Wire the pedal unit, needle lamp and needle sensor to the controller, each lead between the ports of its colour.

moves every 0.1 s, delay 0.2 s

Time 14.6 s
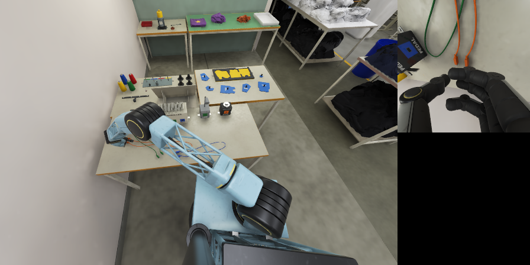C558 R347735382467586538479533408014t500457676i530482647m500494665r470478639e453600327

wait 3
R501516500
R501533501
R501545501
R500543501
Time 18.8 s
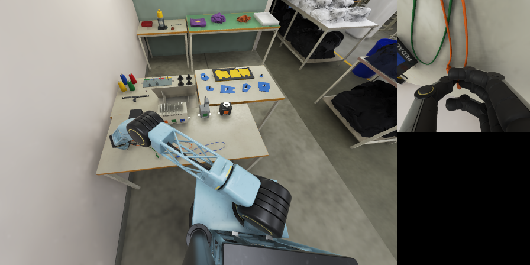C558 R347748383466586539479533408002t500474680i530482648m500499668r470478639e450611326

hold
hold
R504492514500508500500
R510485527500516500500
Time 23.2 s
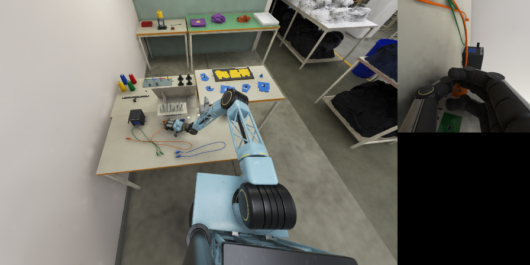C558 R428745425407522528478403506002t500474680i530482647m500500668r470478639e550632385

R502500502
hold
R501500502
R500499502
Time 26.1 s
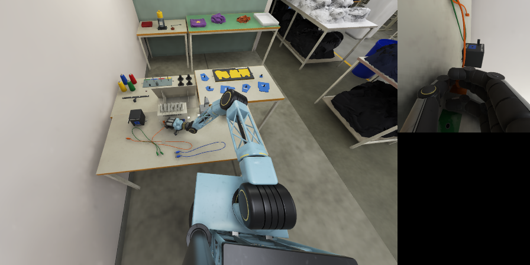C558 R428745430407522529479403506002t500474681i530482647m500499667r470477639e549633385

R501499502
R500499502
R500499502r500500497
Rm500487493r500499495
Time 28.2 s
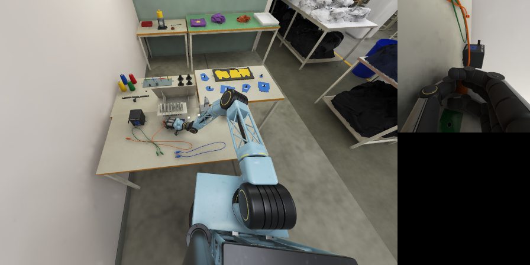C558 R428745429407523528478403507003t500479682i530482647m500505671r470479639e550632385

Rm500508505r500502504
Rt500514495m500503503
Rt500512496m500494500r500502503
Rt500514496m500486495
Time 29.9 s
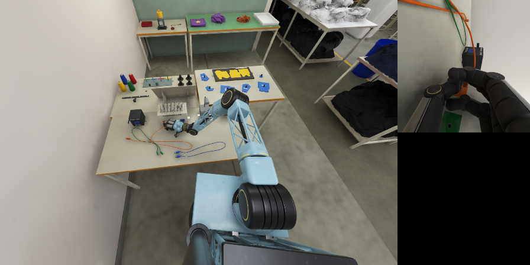C558 R429745423407522529478403506005t500491679i530482647m500519678r470478639e551631385

R502499490
R502500497
hold
R500500500
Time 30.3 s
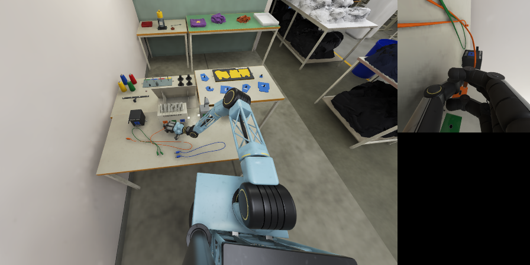C558 R430745418407522529478403506005t500491679i530482647m500519678r470478639e553631385

hold
hold
R499500500
hold
hold
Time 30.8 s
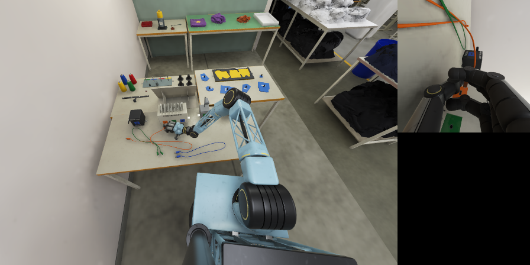C558 R430745418407522528478403506005t500491679i530482647m500519678r470478639e553631385

hold
hold
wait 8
R500499496494502500500
R500499493487505499500
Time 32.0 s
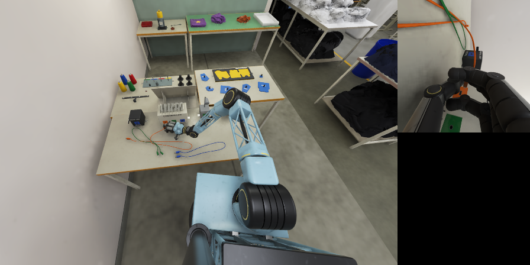C558 R429745418407522528478403506005t500491679i530482647m500519678r470478639e553631385

R501500492484506498500
R501501492484506498500
R501502492484506499500
R501503492484507499500
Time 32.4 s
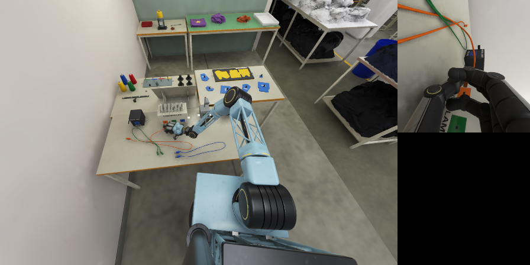C558 R430745416409528530478405522005t500491679i530482647m500519678r470478639e554629385

R502505493484507498500
R502506492484506498500
R501506493484506498500
R501506494484506498500
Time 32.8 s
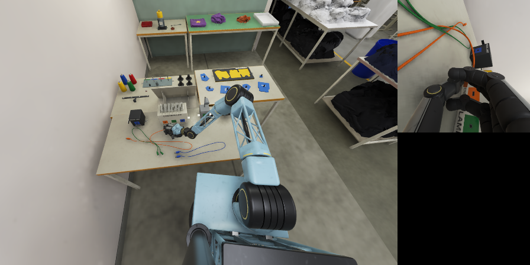C558 R430747412413538531480415549005t500491679i530482647m500519678r470478639e556626385

R501506495484506498500
R501507495485506499500
R500508496489504499500
R500510497494502499500
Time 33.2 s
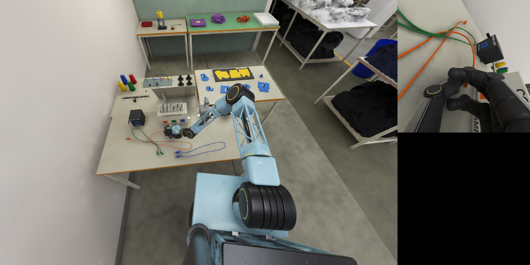C558 R431750410417547529483429569005t500491679i530482647m500519678r470478639e557625385

R501507498497501500500
hold
R500500500500500500500
hold
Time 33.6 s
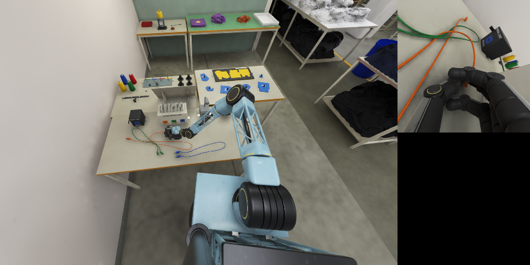C558 R431754409418550527485436575005t500491679i530482647m500519678r470478639e557627385

R500500500
hold
Rt500514495m500511500
Rt500516494m500510499
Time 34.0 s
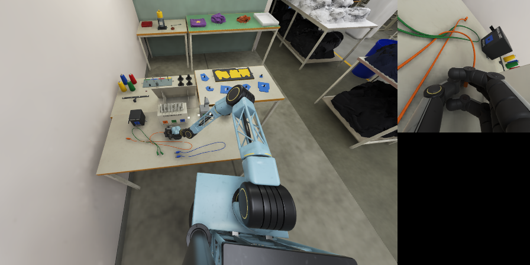C558 R431754409418550527485436575005t500491679i530482647m500519678r470478639e557627385

Rt500517493m500508498
Rt500514494m500509498
Rt500513494m500510498
Rt500513494m500512500
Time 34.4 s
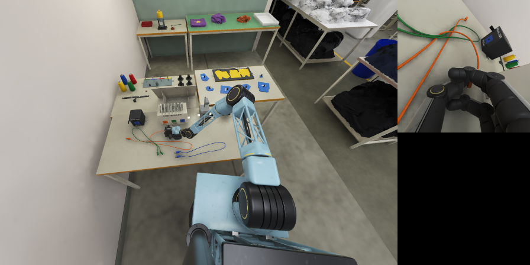C558 R431754409418550527485436575007t500501676i530482647m500531678r470478639e557627385

Rt500513494m500509501
hold
hold
Rm500488501
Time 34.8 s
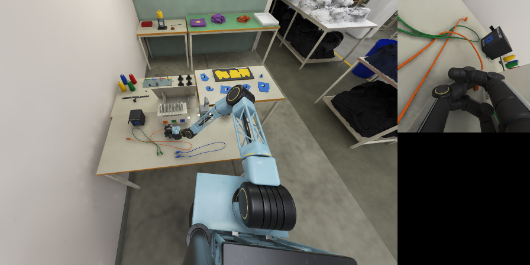C558 R431754409418550527485436575007t500517669i530482647m500547678r470478639e557627385

hold
hold
Rt500503498m500491500
Rm500484498
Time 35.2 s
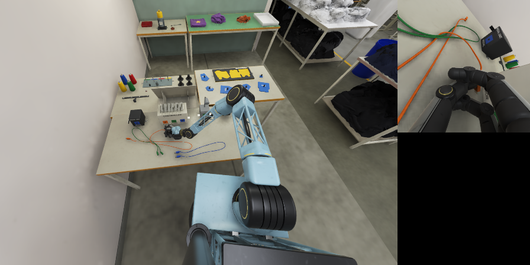C558 R431754409418550527485436575004t500517669i530482647m500545679r470478639e557627385

Rm500485499
hold
Rm500487499
Rm500488499
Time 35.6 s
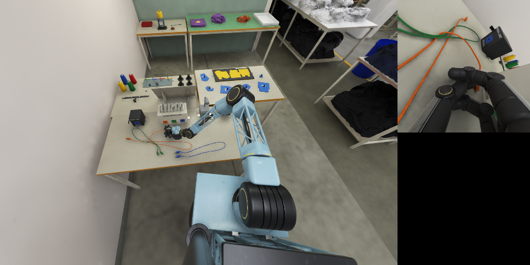C558 R431754409418550527485436575004t500516670i530482647m500543680r470478639e557627385

hold
hold
hold
hold
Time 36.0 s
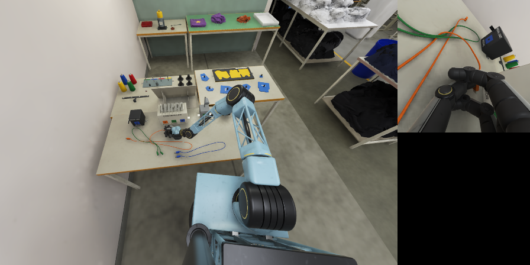C558 R431754409418550527485436575004t500516671i530482647m500543681r470478639e557627385

hold
Rt500490507m500499500
Rt500466516m500499500
Rt500464515m500499500
Rt500475508m500501500
Rt500485502
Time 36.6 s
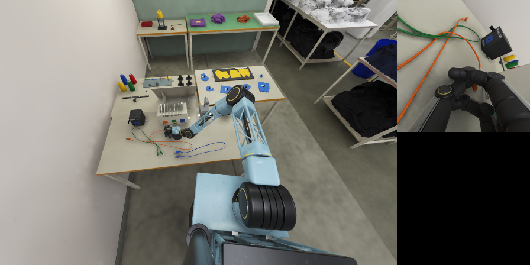C558 R431754409418550527485436575019t500499681i530482647m500542681r470478639e557627385

Rt500485501
Rt500485500
Rt500485499
Rt500487498
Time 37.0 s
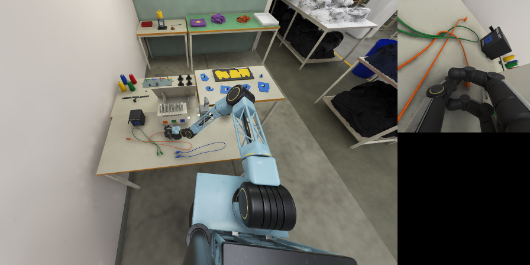C558 R431753409418550527486435575036t500484685i530482647m500542681r470478639e557627385

Rt500488497
Rt500488497
hold
Rt500491501
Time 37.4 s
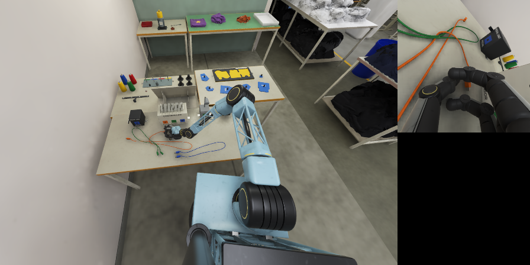C558 R431753409418550527486435575040t500479681i530482647m500543681r470478639e557627385

Rt500493505
Rt500505504
Rt500510503
R499500500502499497500t500510503
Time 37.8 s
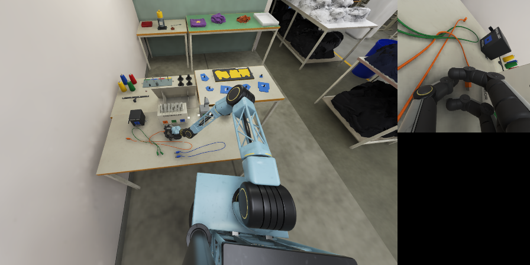C558 R431753409418550527486435575042t500477678i530482647m500543681r470478639e557627385

R497493500507496492500t500508502
R495486500511493487500t500501501
R494486502512492485500t500499497
R494488503511493485500t500495497
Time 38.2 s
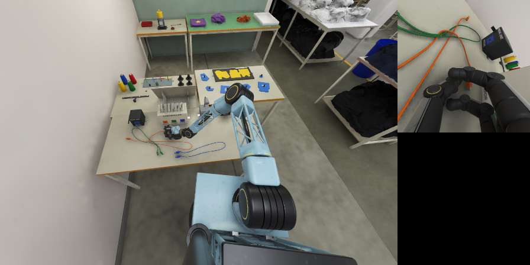C558 R431752408420553527481433572033t500486682i530482647m500543681r470478639e553622385

R495489503511493485500t500497496
R494490504512493485500t500501496
R493492505512493484500t500502496
R493495505512493484500
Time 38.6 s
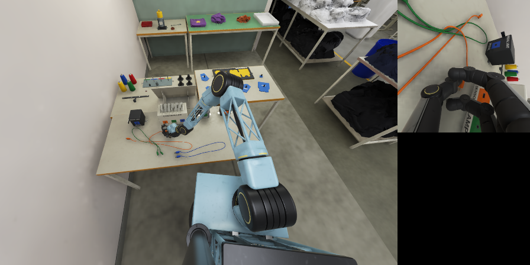C558 R429747410430565529456429555035t500484679i530482647m500543681r470478639e527598379

R493496505512493485500
R494498505512493485500
R494499505512493484500
R495499504510494487500
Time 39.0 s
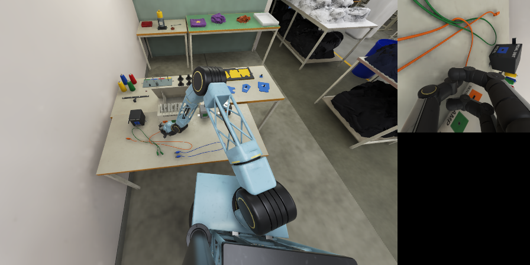C558 R426745412441573534437432536033t500487676i530482647m500543681r470478639e504587368

hold
R501500502502500497500
R501500501
hold
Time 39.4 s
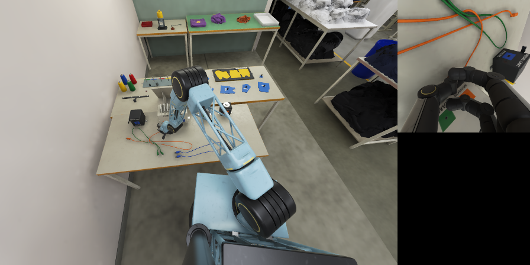C558 R425745414449577538425438524033t500487676i530482647m500543681r470478639e492584360

R499500499500500500500
R500502502
R499506507
R497509510
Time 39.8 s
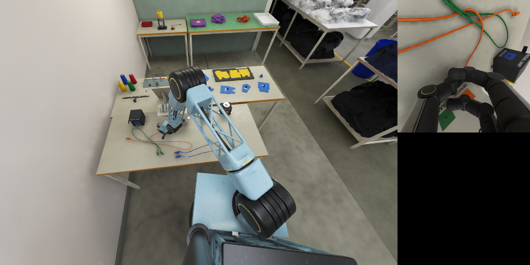C558 R425745414449577538425439524033t500487676i530482647m500543681r470478639e491584359

R497510509
R499508506
R500506503
R501504500
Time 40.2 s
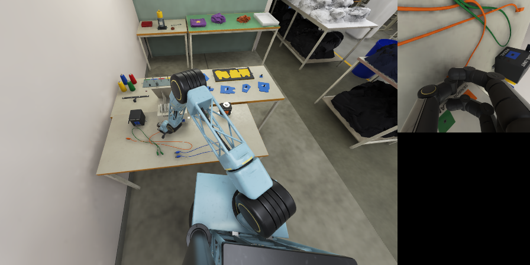C558 R423748417449577538425439524033t500487676i530482647m500543681r470478639e491588361

R502503496
R502502494
R502501493t500498502
R502502492t500496503
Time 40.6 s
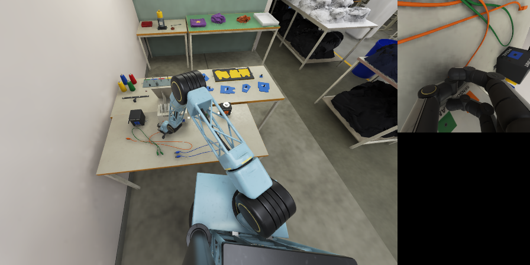C558 R424750417449577538425439524031t500489675i530482647m500543681r470478639e491589361

R502503492t500495503
R502504492t500493503
R502504493t500491503
R503503491t500489504
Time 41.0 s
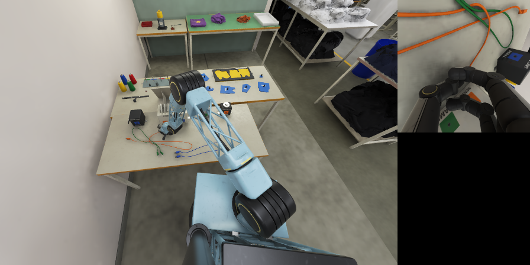C558 R425750414449577539425438524030t500490675i530482647m500543681r470478639e490589361

R504501489t500487504
R505500491t500486503
R502499496t500497500
Rt500505498
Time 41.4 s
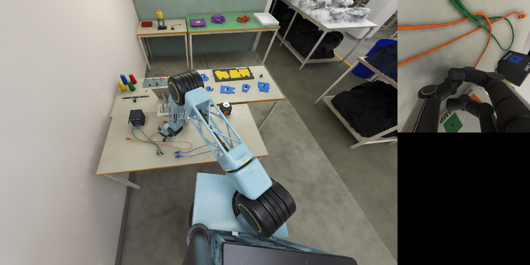C558 R426751410449577538425439524038t500481678i530482647m500543681r470478639e489588359

Rt500509498
Rt500508498
R500498500
R496491505
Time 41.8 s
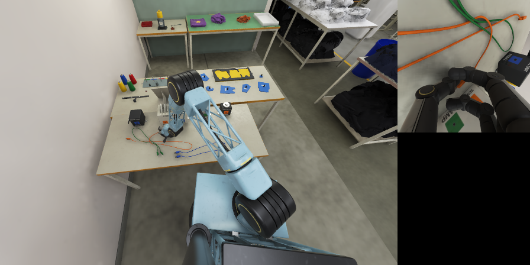C558 R426751410449577538425439524037t500482677i530482647m500543681r470478639e489588359

R490483512
R486484519
R485492523
R487503523
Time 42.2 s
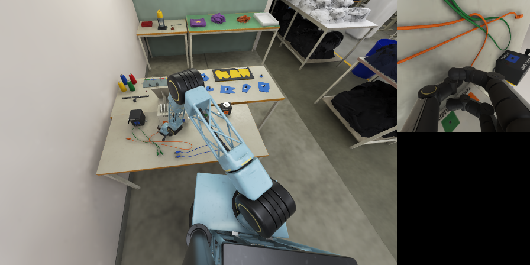C558 R424746413449577539425439524033t500487676i530482647m500543681r470478639e490585359

R490511520
R495515512
R498514504
R502510495
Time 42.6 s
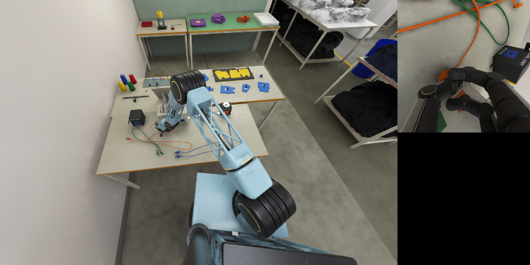C558 R418748422450577538425439524033t500487676i530482647m500543681r470478639e491592362

R504504489
R505501486
R505501486t500499500
R505500488t500498500
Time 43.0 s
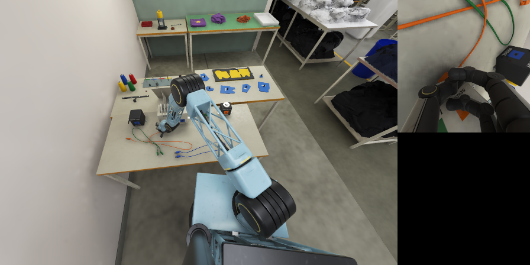C558 R419752420449577538425439524032t500488676i530482647m500543681r470478639e490593362

R506500490t500497500
R503494495499502497500t500495501
R500487501498504493500t500495501
R497485503497507489500t500497501
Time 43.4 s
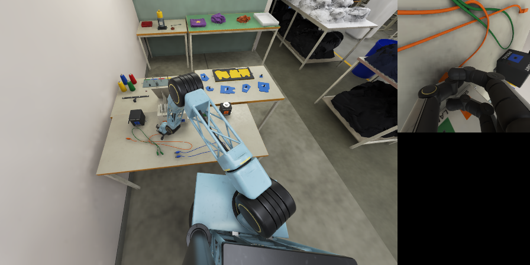C558 R421752415449577538425439524031t500488675i530482647m500543681r470478639e488591360

R497488502496509485500t500501500
R497491501495510483500
R496490502495511482500t500503500
R496490502495511481500
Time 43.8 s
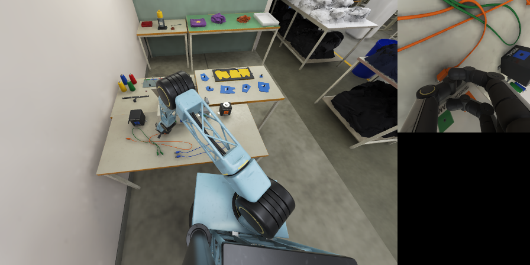C558 R421747416464585539420451534035t500484676i530482647m500543681r470478639e478585350

R496490501494512480500
R496491501493512480500
R496491501493512480500
R497491501493512481500
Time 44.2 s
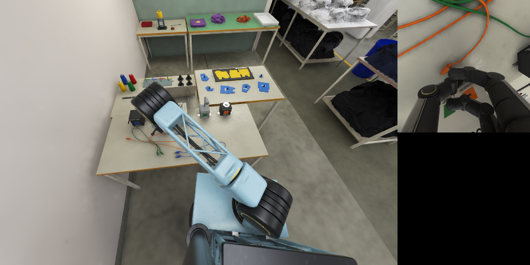C558 R421744417493594534417476549032t500487676i530482647m500543681r470478639e461587333

R497492500493512481500
R498493500493511482500
R499494500493510484500
R500493500493509486500
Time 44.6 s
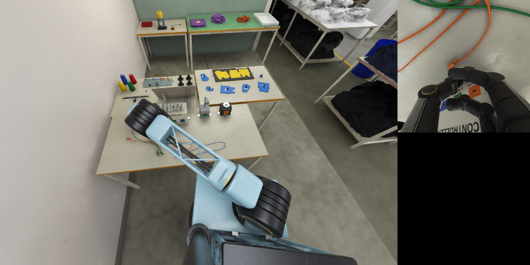C558 R420740416523595522424504564032t500487676i530482647m500543681r470478639e453600328

R501493500494508488500
R501494500494507489500
R501495500495506491500
R501498500
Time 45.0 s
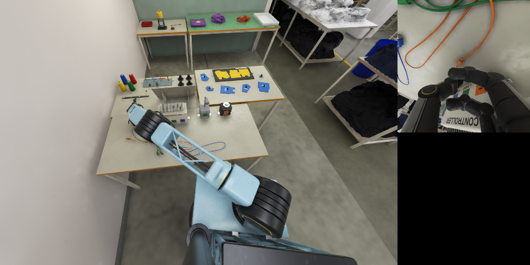C558 R420737416544589509435525572032t500487676i530482647m500543681r470478639e454618332

hold
hold
hold
hold
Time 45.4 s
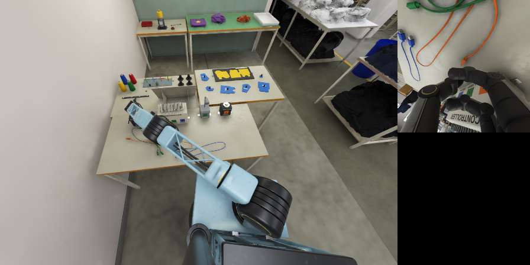C558 R420736415551586502441533574032t500487676i530482647m500543681r470478639e456630336

Rt500490500m500492498
Rt500484500m500487500
Rt500483500m500481497
Rt500482500m500482496
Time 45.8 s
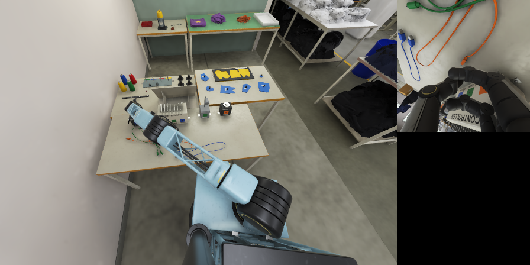C558 R420736415551586502441533574032t500484676i530482647m500539680r470478639e456630336

Rt500482500m500482495
Rm500482494
Rm500483493
Rm500483492
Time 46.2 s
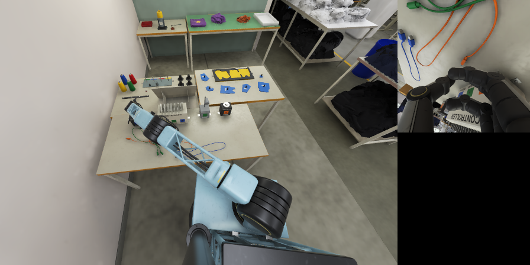C558 R420736415551586502441533574031t500463676i530482647m500518676r470478639e456630336

Rm500485493
Rm500490495
hold
hold
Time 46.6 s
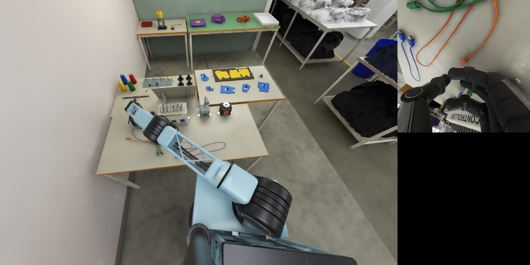C558 R420736415551586502441533574019t500458676i530482647m500500668r470478639e456630336

Re500499500
R500499500
hold
Re498499498
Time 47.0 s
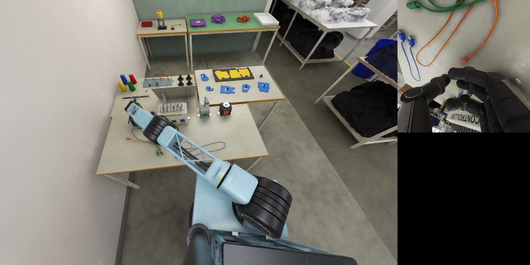C558 R420735415551586502441533574014t500458676i530482647m500495665r470478639e456629336

R501500499e497500497
Re498501498
Re499500498
Re499503498
